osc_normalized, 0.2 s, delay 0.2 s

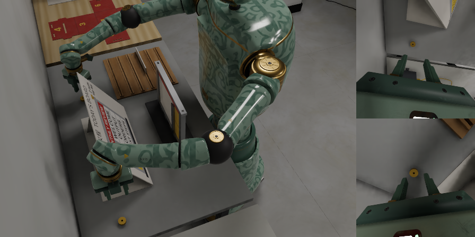R 623 -277 56, -1 1 -100, -72 70 1, 43. L 597 344 192, -2 0 -100, -100 4 2, 44. Base. Camera 597 882 1155, -22 -60 -77, -94 35 0

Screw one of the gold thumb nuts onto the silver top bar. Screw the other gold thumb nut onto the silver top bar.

[0.003, -0.002, -0.007, 0.000, 0.000, 0.000, 0.22, 0.008, 0.008, -0.298, -0.001, 0.003, 0.023, 0.21, 0.000, 0.000, 0.000]
